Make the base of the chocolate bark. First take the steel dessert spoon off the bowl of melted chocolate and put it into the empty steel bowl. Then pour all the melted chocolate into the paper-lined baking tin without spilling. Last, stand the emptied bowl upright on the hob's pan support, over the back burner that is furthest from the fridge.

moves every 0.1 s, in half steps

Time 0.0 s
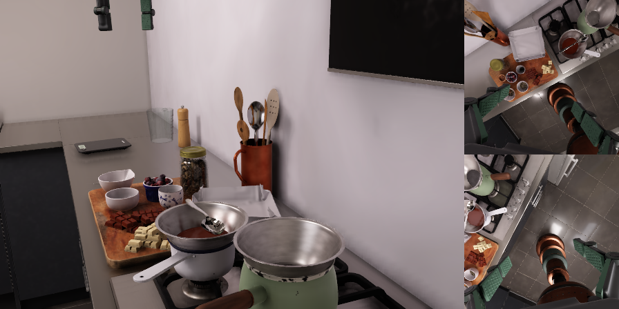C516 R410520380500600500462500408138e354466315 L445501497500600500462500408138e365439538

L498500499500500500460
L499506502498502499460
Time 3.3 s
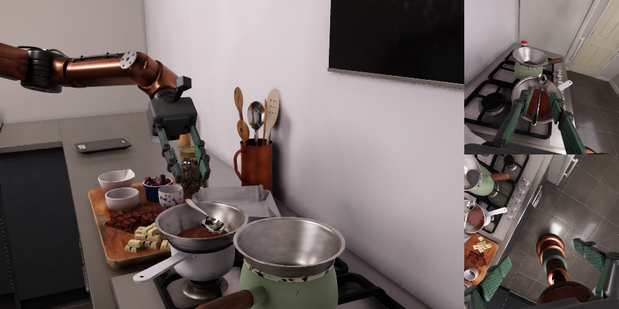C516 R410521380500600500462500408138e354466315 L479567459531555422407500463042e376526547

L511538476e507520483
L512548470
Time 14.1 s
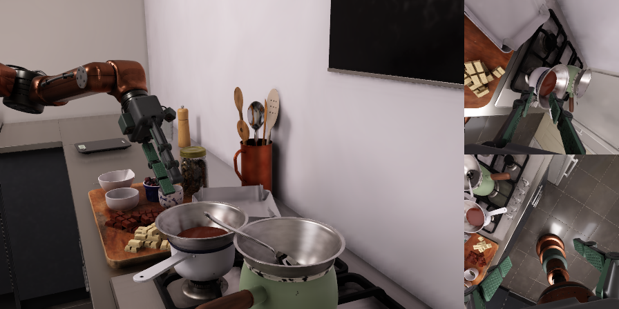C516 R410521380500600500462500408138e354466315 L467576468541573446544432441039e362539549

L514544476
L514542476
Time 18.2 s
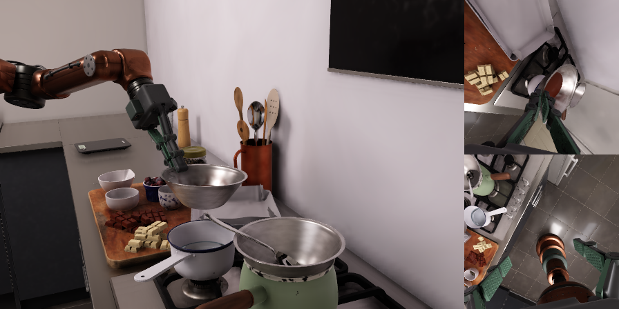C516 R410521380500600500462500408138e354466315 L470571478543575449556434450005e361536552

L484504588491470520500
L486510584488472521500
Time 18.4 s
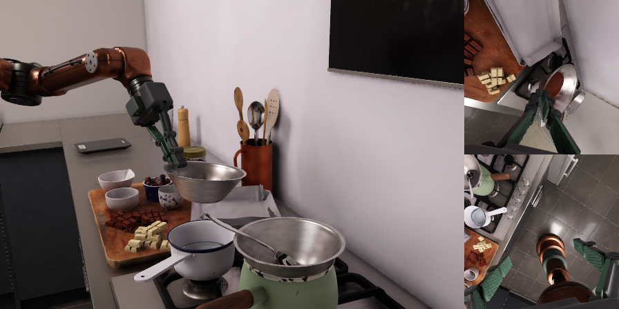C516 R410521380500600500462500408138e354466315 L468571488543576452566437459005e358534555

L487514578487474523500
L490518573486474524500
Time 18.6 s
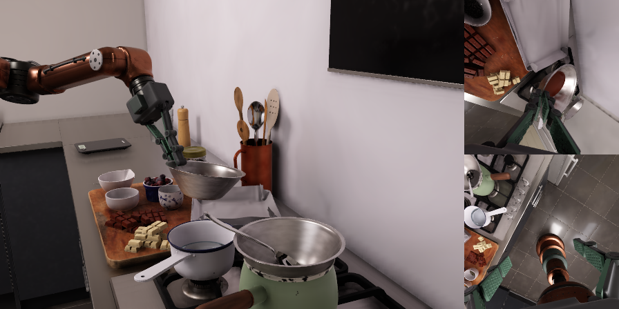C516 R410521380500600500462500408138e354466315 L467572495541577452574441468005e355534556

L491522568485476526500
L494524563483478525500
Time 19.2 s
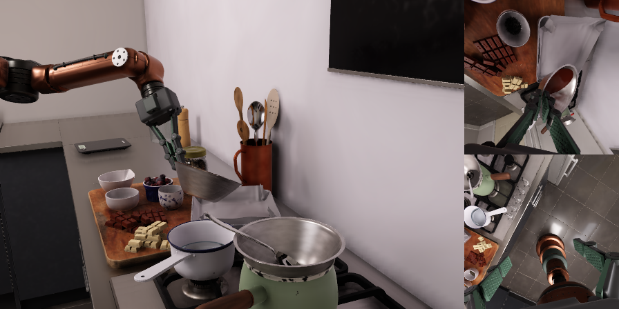C516 R410521380500600500462500408138e354466315 L465578511533579448590457492005e355533557

L507498508485484514500
L508494498485486514500
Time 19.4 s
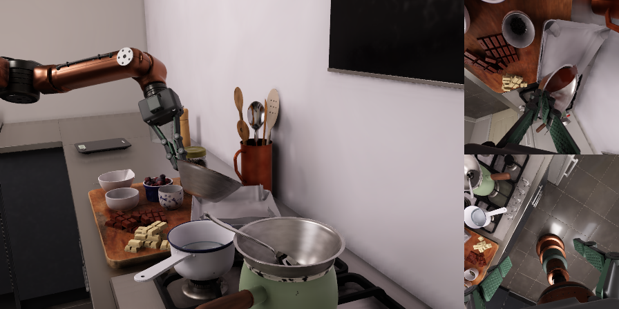C516 R410521380500600500462500408138e354466315 L466579512532578446592460497005e356533556

L508494493486488513500
L508494493487488511500
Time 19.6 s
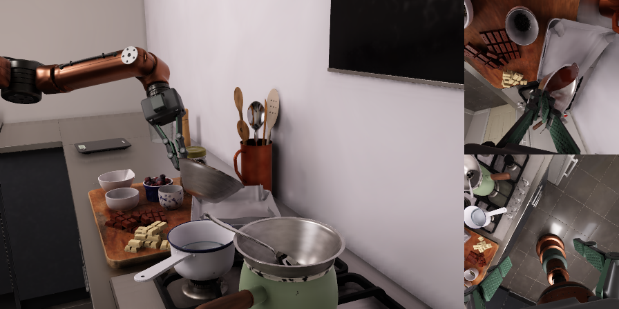C516 R410521380500600500462500408138e354466315 L467578512530577444594465503005e357533555

L507492495487490511500
L508492498488490509500
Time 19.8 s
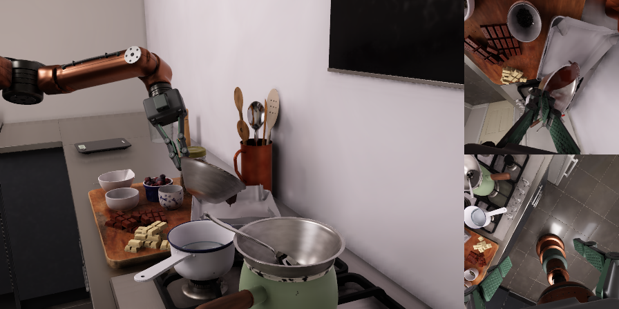C516 R410521380500600500462500408138e354466315 L468578512529576441595470509005e359534555

L508492498488490509500
L508494498489490507500
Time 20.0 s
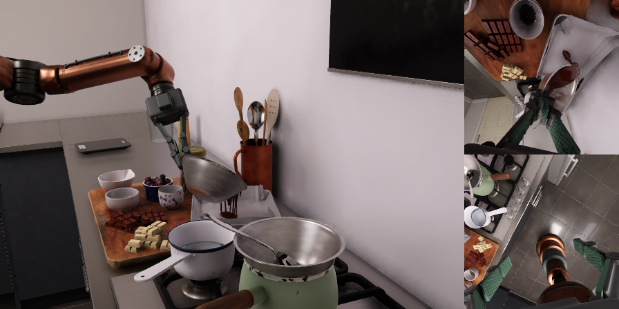C516 R410521380500600500462500408138e354466315 L469577511529574439596473512005e360534554

L507492500489490507500
L507492500489492507500
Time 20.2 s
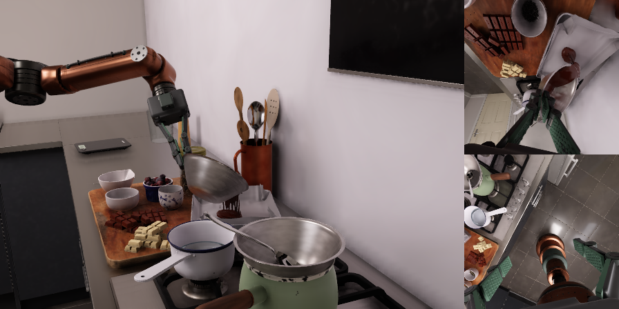C516 R410521380500600500462500408138e354466315 L469577511528573438596477516005e361534553

L509494501489492507500
L509494501487492506500
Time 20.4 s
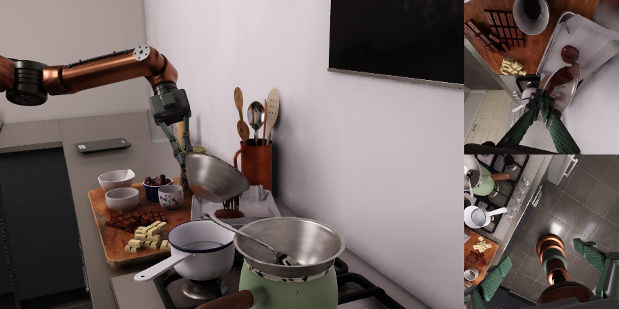C516 R410521380500600500462500408138e354466315 L470576511528572436596480519005e362534553

L509494501487490506500
L509492501486490508500
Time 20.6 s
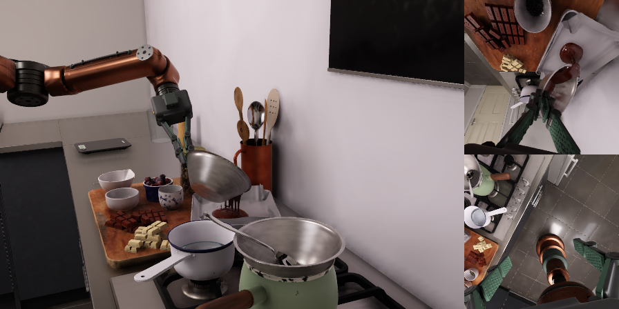C516 R410521380500600500462500408138e354466315 L471576511528569434596483523005e363534552

L508494502486488508500
L511492502485488510500
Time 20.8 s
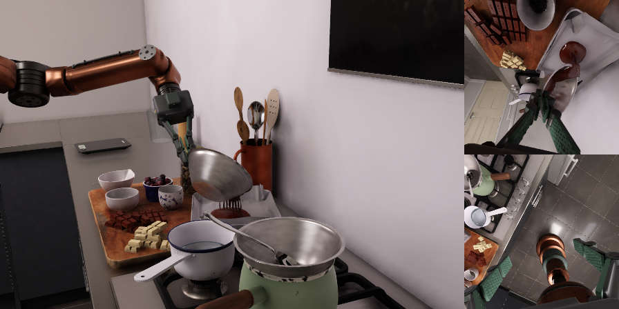C516 R410521380500600500462500408138e354466315 L472575512528567432596487527005e364535551

L511492504482486511500
L514490504480484511500
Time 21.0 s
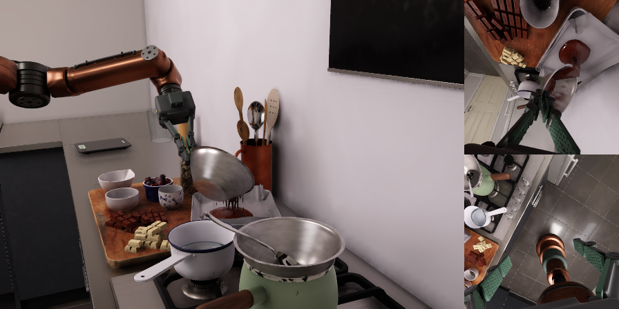C516 R410521380500600500462500408138e354466315 L473575512529566430595490530005e364535550

L513492505480482511500
L514490508478480510500
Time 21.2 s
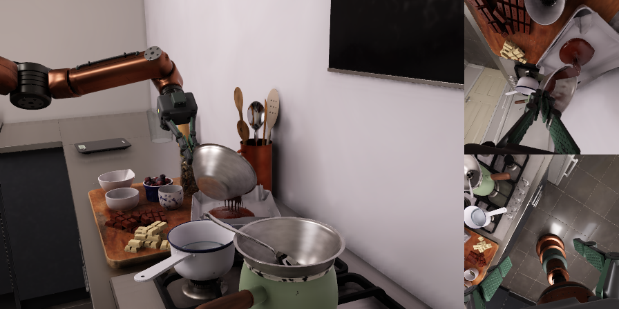C516 R410521380500600500462500408138e354466315 L474574512530561427593497536005e365536550

L515488511478478510500
L515490513473478510500
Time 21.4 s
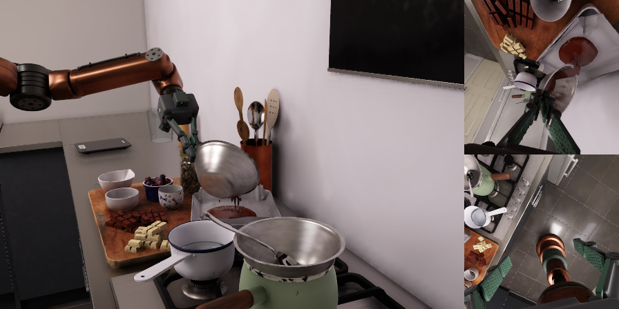C516 R410521380500600500462500408138e354466315 L476573513533557425590503542005e365537549

L514490515473478510500
L513490517472480509500
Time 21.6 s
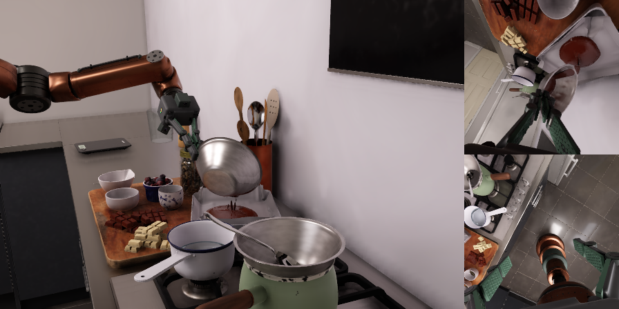C516 R410521380500600500462500408138e354466315 L477573515536552423587510548005e365538549

L512490516475482507500
L508494514481486505500
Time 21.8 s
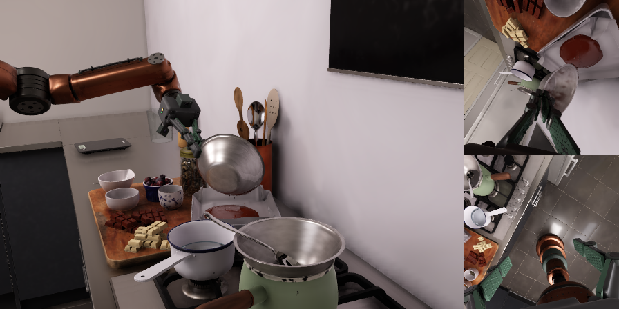C516 R410521380500600500462500408138e354466315 L478572516540547421584516552005e365539548

L505496507488490505500
L502496504494494503500
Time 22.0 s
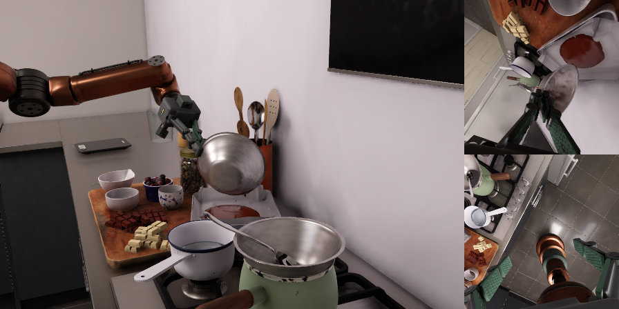C516 R410521380500600500462500408138e354466315 L479572517542544420582520554005e364540548

hold
hold
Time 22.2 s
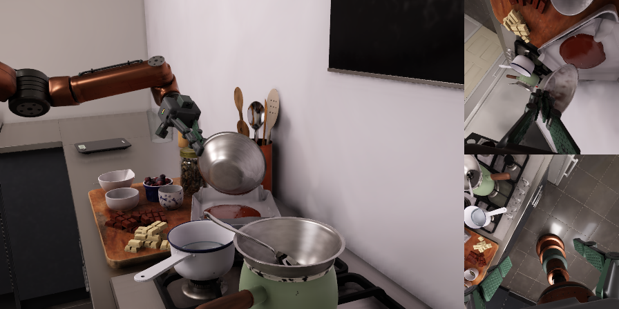C516 R410521380500600500462500408138e354466315 L479572517542543420581522555005e364540548

hold
hold
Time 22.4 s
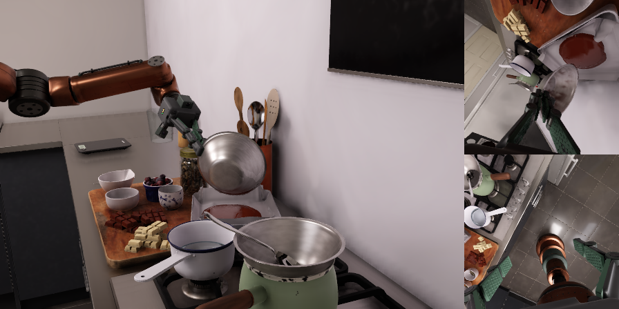C516 R410521380500600500462500408138e354466315 L479572517542543420581522555005e364540548

hold
hold
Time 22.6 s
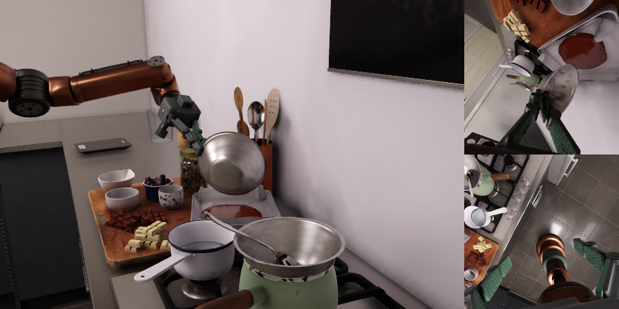C516 R410521380500600500462500408138e354466315 L479572517542543420581522555005e364540548

hold
hold
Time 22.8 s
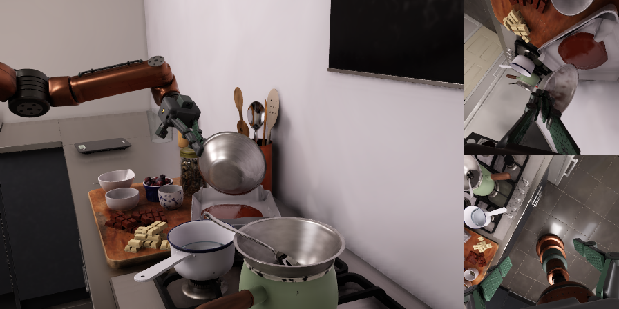C516 R410521380500600500462500408138e354466315 L479572517542543420581522555005e364540548

hold
hold
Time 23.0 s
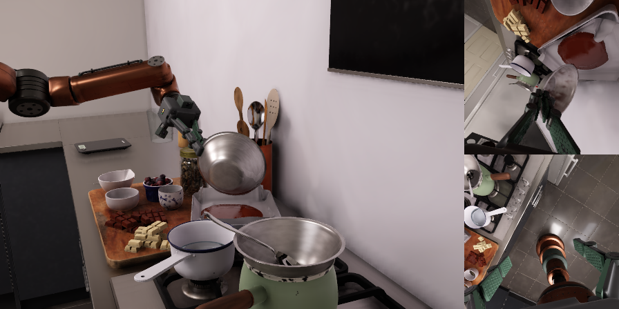C516 R410521380500600500462500408138e354466315 L479572517542543420581522555005e364540548

hold
hold
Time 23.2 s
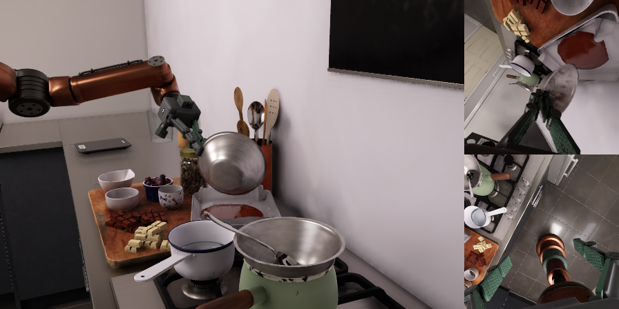C516 R410521380500600500462500408138e354466315 L479572517542543420581522555005e364540548

hold
hold
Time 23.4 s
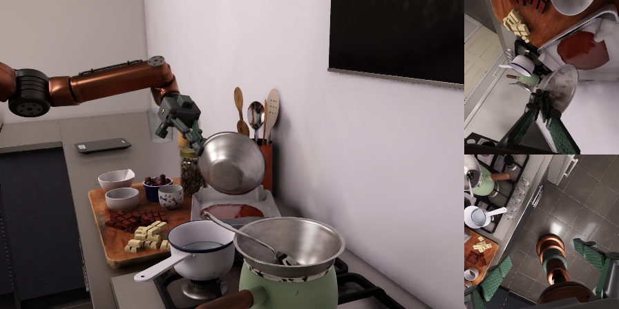C516 R410521380500600500462500408138e354466315 L479572517542543420581522555005e364540548

hold
hold
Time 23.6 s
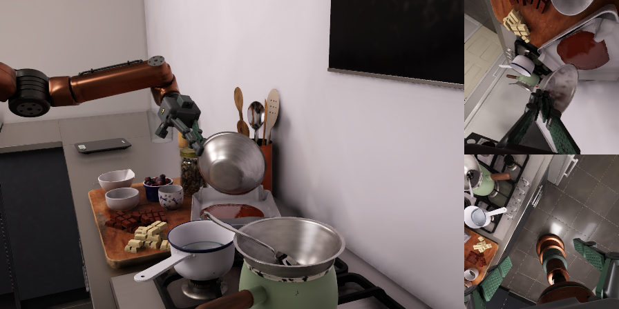C516 R410521380500600500462500408138e354466315 L479572517542543420581522555005e364540548

hold
hold
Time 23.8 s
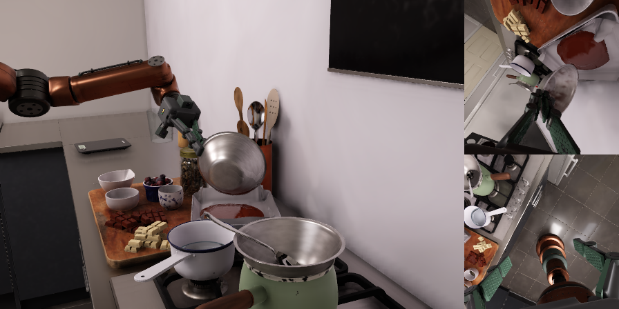C516 R410521380500600500462500408138e354466315 L479572517542543420581522555005e364540548

L498498496504502498500
L496498491509506496500
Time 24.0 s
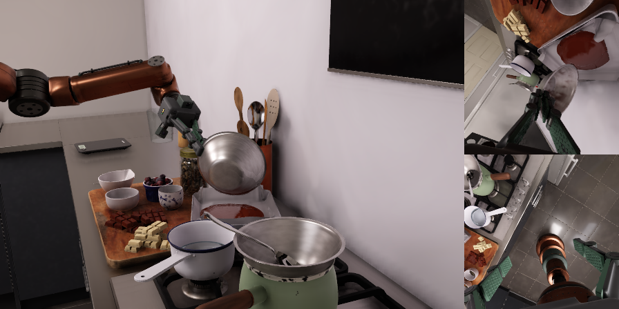C516 R410521380500600500462500408138e354466315 L479572517542544421581521555005e364540548

L493496484520510493500
L492496477531514490500
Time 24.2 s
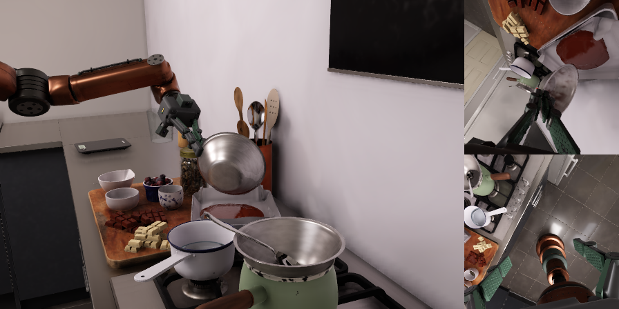C516 R410521380500600500462500408138e354466315 L479572516541547422583517553005e364539548

L489496471540516486500
L488498465545520482500
